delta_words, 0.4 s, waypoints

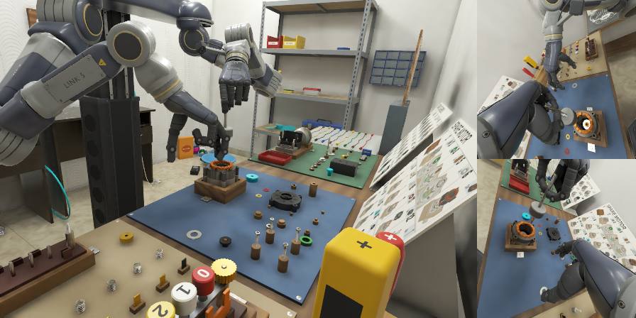R -78 178 547, 0 100 0, 92 0 38, 86, tips 15 -4 124, 23 97 126, 7 97 125, -10 40 66, -22 39 60. L -24 114 693, -1 100 -9, 4 9 100, 0, tips 18 -36 106, 19 -54 108, 6 -45 63, -10 -43 56, -22 -42 51. Base. Camera 332, 2 32 95, 100 -6 0

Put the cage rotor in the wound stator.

R right 0t500499500i500501500m500500500r500500500l500500499 L left 6 down 50 tipaway 0t501492496i501508495m500500500r500500500l501501501 B500500500
